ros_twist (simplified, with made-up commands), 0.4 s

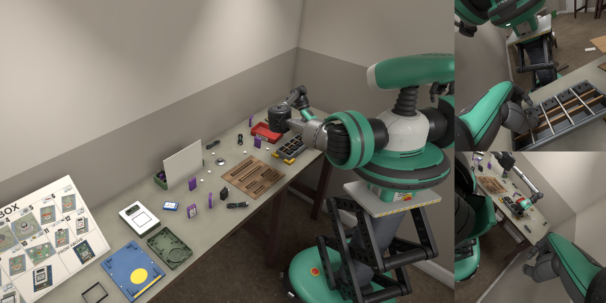R 211 -331 322, 1 0 -100, 71 71 0, 3, tips 15 34 124, 16 60 125, 6 43 74, -10 40 66, -22 39 60. L 448 102 58, -16 18 -97, 86 50 -5, 14, tips 16 -28 125, 15 -68 125, 7 -46 63, -10 -43 56, -22 -42 51. Base. Camera -658 815 964, 76 -21 -62, -27 -96 0

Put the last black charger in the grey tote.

right_twist: {linear: {x: 0.000, y: 0.000, z: 0.000}, angular: {x: 0.00, y: 0.00, z: 0.00}}
right_gripper: {position: 0.003}
right_thumb: {thumb_x: 0.000, thumb_y: 0.000, thumb_z: 0.000}
right_index: {index_x: 0.000, index_y: 0.000, index_z: 0.000}
right_middle: {middle_x: 0.000, middle_y: 0.000, middle_z: 0.000}
right_ring: {ring_x: 0.000, ring_y: 0.000, ring_z: 0.000}
right_little: {little_x: 0.000, little_y: 0.000, little_z: 0.000}
left_twist: {linear: {x: -0.019, y: 0.121, z: 0.097}, angular: {x: -0.06, y: -0.07, z: 0.57}}
left_gripper: {position: 0.013}
left_thumb: {thumb_x: -0.002, thumb_y: 0.003, thumb_z: 0.000}
left_index: {index_x: 0.000, index_y: 0.005, index_z: 0.000}
left_middle: {middle_x: 0.000, middle_y: 0.004, middle_z: 0.016}
left_ring: {ring_x: 0.001, ring_y: 0.006, ring_z: 0.016}
left_little: {little_x: 0.001, little_y: 0.004, little_z: 0.011}
cmd_vel: {linear: {x: 0.000, y: 0.000}, angular: {z: 0.000}}
